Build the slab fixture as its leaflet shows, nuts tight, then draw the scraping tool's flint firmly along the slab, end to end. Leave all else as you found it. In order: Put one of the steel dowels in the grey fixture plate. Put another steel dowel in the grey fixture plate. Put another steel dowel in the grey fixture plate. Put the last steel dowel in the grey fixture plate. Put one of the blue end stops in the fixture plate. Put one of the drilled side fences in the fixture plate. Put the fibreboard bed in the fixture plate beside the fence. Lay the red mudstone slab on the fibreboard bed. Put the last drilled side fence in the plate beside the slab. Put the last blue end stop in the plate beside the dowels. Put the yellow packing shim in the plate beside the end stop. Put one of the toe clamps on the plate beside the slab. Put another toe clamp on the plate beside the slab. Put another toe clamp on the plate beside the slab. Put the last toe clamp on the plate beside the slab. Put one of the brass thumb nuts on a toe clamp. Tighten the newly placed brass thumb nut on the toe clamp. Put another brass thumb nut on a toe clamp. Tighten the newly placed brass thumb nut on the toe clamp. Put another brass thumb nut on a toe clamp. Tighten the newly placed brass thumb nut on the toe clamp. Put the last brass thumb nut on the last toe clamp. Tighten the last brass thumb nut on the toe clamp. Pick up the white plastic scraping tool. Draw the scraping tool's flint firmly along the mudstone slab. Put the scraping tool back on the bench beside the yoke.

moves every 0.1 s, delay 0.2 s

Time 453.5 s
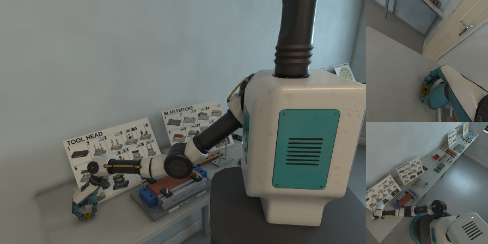C520 R400658435500600500408500461020t515529624i524563626m506563625r490540563l479539557e495593422

Rr500500497l500500498
hold
Rr500501497l500501498
hold
R505490502
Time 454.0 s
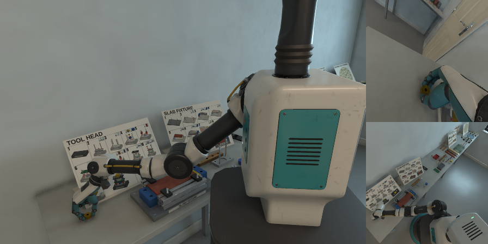C520 R400658435500600500408500461019t515528624i524563626m506563625r491540559l479539553e495593422

R513477508m500494498r499501499l500501499
R524468517
R534468525
R540472529r500501499l500501499
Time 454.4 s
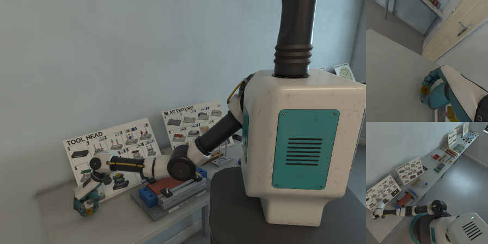C520 R403653438500600501408500461019t515529624i524563626m506563625r490541557l479541552e498596423

R542473531
R542474530499501499500
R540475529
R531480522
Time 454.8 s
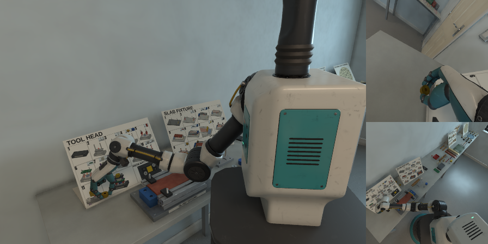C520 R417642450499600501408500461019t515529624i524563626m506563625r490542556l478542551e511604432

R517488511
hold
hold
hold
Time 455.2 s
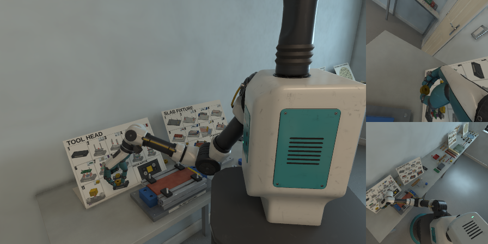C520 R427636458500600500408500462019t515529624i524563626m506563625r490542556l478542551e521605444

Ri498491497r500501499
R501498500
R501499501
hold
